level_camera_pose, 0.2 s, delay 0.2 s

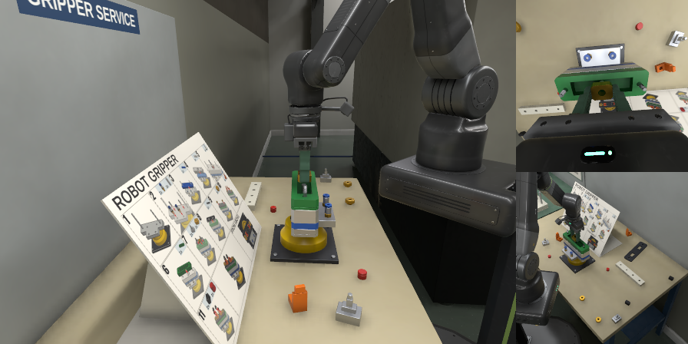R 97 238 690, 0 100 0, -11 0 -99, 38. Base. Camera 1201, -1 32 95, 100 3 0
R524560422500600500489500401038 B500500500

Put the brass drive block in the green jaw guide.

R524560423500600500489500401028
